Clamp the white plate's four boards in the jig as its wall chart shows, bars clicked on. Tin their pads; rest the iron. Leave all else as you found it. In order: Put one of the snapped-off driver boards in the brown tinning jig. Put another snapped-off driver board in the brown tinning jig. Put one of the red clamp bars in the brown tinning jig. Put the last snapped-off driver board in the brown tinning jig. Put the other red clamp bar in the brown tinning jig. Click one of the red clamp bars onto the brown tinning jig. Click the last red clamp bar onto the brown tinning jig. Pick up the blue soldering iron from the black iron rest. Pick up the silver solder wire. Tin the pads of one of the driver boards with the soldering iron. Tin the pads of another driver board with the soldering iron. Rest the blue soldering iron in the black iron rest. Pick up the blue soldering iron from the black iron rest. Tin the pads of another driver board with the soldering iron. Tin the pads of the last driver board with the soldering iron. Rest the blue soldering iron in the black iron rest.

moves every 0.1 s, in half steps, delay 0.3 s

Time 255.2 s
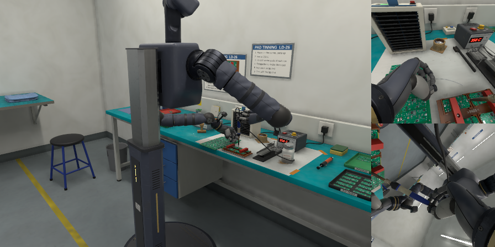C516 R571587595434498575425514435006t516534624i525556625m506555625r490543556l478542551e590564506 L574636629544581461434500425000t517458607i519449608m507455562r490457556l478458551e455596624

hold
hold
hold
hold
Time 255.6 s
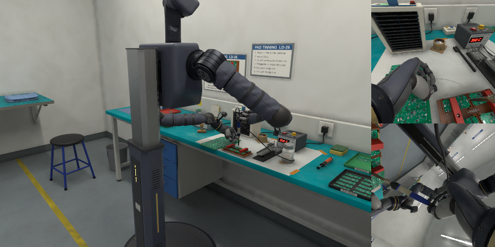C516 R571587595434498575425514435006t516534624i525556625m506555625r490543556l478542551e590564506 L574636629544581461434500425000t517458607i519449608m507455562r490457556l478458551e455596624

hold
hold
hold
hold
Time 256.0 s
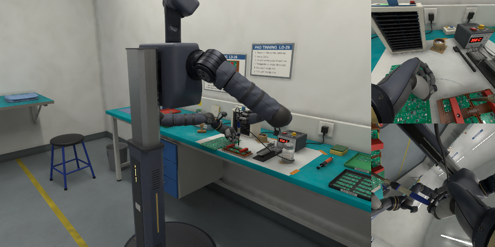C516 R571587595434498575425514435006t516534624i525556625m506555625r490543556l478542551e590564506 L574636629544581461434500425000t517458607i519449608m507455562r490457556l478458551e455596624

hold
hold
hold
hold
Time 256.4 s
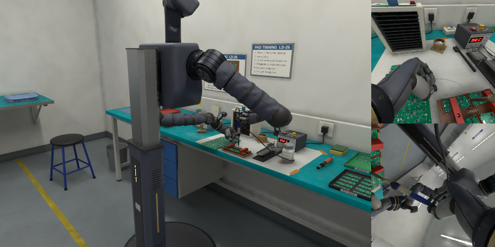C516 R571587595434498575425514435006t516534624i525556625m506555625r490543556l478542551e590564506 L574636629544581461434500425000t517458607i519449608m507455562r490457556l478458551e455596624

hold
hold
hold
hold
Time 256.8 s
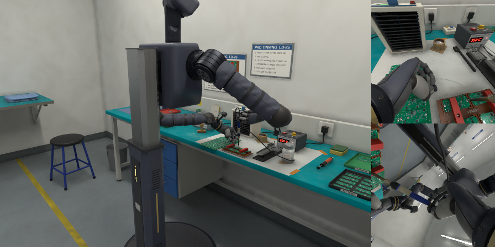C516 R571587595434498575425514435006t516534624i525556625m506555625r490543556l478542551e590564506 L574636629544581461434500425000t517458607i519449608m507455562r490457556l478458551e455596624

hold
hold
hold
hold
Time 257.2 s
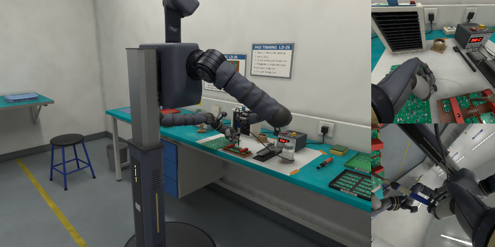C516 R571587595434498575425514435006t516534624i525556625m506555625r490543556l478542551e590564506 L574636629544581461434500425000t517458607i519449608m507455562r490457556l478458551e455596624

hold
hold
hold
hold
